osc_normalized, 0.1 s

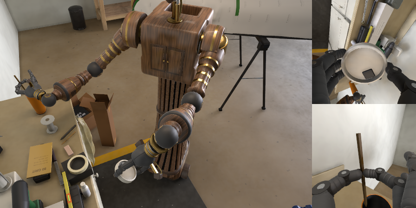R 443 -779 296, -17 -98 9, -97 19 16, 0, tips 0 -12 129, 23 82 143, 0 6 131, -23 82 143. L 759 72 376, 28 -54 -79, 76 -38 53, 78, tips 0 49 144, 23 -41 146, 0 -47 146, -23 -42 146. Camera 1135 326 1165, -66 -25 -70, -36 93 1

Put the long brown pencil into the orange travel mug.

[-0.068, -0.017, 0.004, 0.072, -0.082, -0.132, 1.00, 0.000, 0.000, 0.000, 0.000, 0.000, 0.000, 0.000, 0.000, 0.000, 0.000, 0.000, 0.000, 0.000, 0.000, 0.000, 0.000, 0.000, 0.000, -0.01, 0.000, 0.000, 0.000, 0.000, 0.000, 0.000, 0.000, 0.000, 0.000, 0.000, 0.000, 0.000]
